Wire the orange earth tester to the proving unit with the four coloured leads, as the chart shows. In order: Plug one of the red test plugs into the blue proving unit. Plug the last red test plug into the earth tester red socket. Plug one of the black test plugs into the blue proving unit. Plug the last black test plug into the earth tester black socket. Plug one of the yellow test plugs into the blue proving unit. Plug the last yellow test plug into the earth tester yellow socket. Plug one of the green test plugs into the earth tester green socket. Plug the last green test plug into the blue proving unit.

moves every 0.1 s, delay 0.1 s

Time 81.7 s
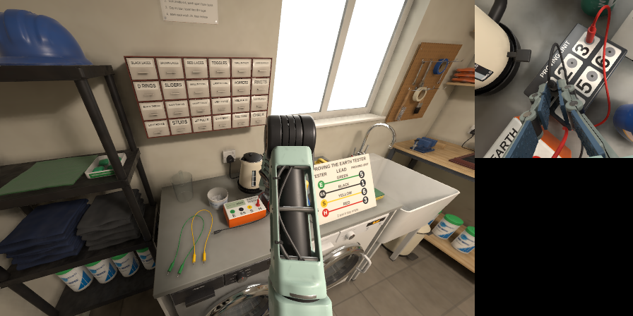C530 R545655424519585549593500464019e525532329

R500499500
R500499499499500500500
R498494496
R496483491499501500500
R494471485499502501500
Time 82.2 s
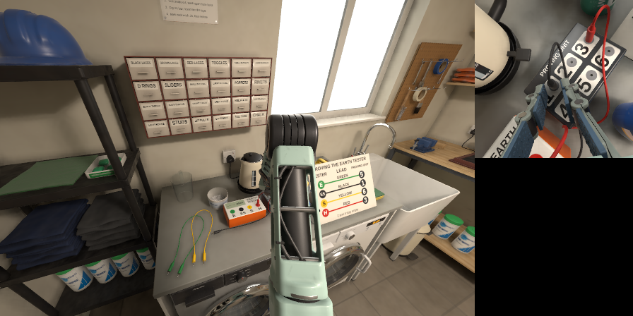C530 R544654423519586548593500464024e526531328

R493462480499502501500
R490458478498503502500
R484459477496507505500
R479465476494511507500
R472475476493513508500
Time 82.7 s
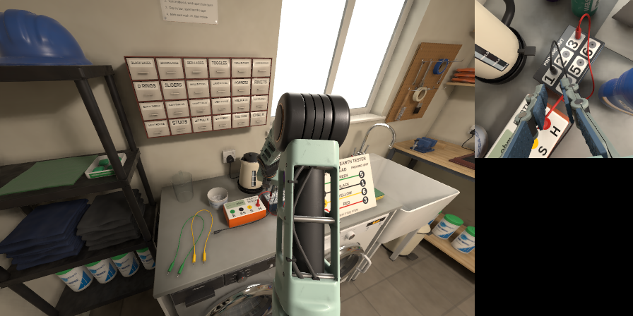C530 R539634413518588544591502458024e527519313

R465486476493514508500
R461498475492514508500
R459507476491514508500
R460513479491513508500
R460517480491513509500
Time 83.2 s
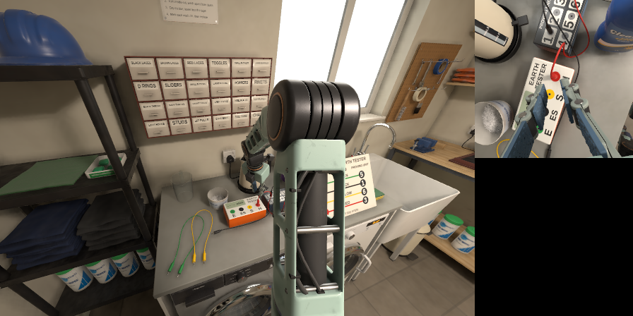C530 R521628399514595528576507436024e522515306

R462517481491513508500e496507512
R462518481491513508500
R462519482491513508500
R462520482491513508500
R463520482492513508500
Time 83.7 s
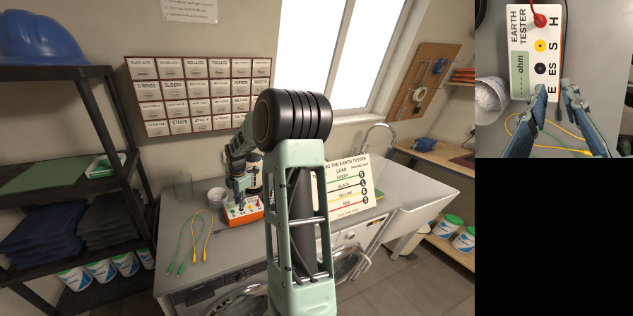C530 R499637388505599509557505418024e518519312

R465519483493512507500
R473515487494509505500
R481511491495506504500
R492505496498503502500
hold
